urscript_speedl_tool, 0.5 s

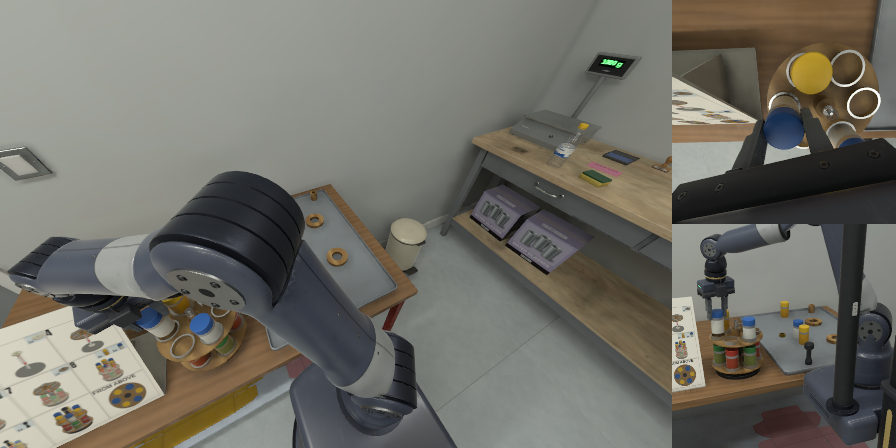R -406 494 198, -6 100 7, 75 0 66, 41. Base. Camera 708, 0 71 70, 100 0 0

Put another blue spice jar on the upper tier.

speedl(in_tool([-0.002, 0.000, 0.008, 0.00, 0.00, 0.00]), a=5)
rq_move(180)
set_base([0.000, 0.000, 0.000])
